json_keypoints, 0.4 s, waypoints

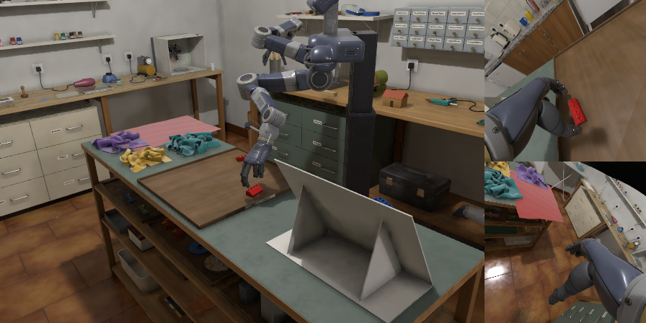R 303 -499 311, 0 0 -100, 100 0 0, 96, tips 15 -12 123, 21 106 124, 4 106 125, -13 107 122, -28 104 102. L 330 525 64, 0 0 -100, -53 -85 0, 76, tips 15 -1 124, 24 -92 126, 6 -92 125, -10 -40 66, -21 -39 59. Base. Camera 171 1853 707, 14 -91 -39, -99 -13 -5
{"right": {"points": [302.5, -499.2, 430.5, 244.5, -498.9, 310.5, 360.5, -499.0, 310.6], "thumb": [15.0, -12.1, 123.1], "index": [21.1, 105.7, 124.2], "middle": [4.0, 106.3, 125.3], "ring": [-12.5, 106.7, 121.6], "little": [-28.1, 104.4, 102.2]}, "left": {"points": [329.4, 525.6, 183.8, 304.5, 484.8, 63.8, 355.0, 565.9, 63.8], "thumb": [15.4, -1.3, 124.4], "index": [23.6, -91.6, 125.5], "middle": [6.4, -92.0, 125.4], "ring": [-9.7, -40.2, 66.1], "little": [-21.0, -39.4, 59.2]}, "base": [0.0, 0.0, 0.000]}

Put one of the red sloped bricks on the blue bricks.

{"right": {"points": [302.5, -499.2, 430.5, 244.6, -498.9, 310.5, 360.6, -499.0, 310.5], "thumb": [14.9, -12.0, 123.1]}, "left": {"points": [328.0, 525.5, 141.2, 302.5, 485.0, 21.2, 353.7, 565.7, 21.2], "thumb": [15.4, -1.4, 124.4], "index": [23.6, -91.8, 125.5], "middle": [6.3, -92.2, 125.5], "ring": [-9.7, -40.1, 65.4], "little": [-20.7, -39.4, 59.2]}}
